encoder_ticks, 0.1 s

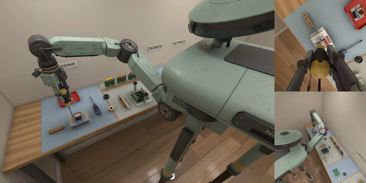R joints 7 116 -81 83 -65 101 38, 639 336 214, 1 0 -100, 68 -74 1, 30. Torso joints 594. Base. Camera 66 419 637, 53 -56 -64, -71 -70 3
2127,3371,1125,2991,1310,3198,2479,30,594,0,0,2048

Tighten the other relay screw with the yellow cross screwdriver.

2121,3353,1162,2978,1287,3234,2213,0,594,0,0,2048
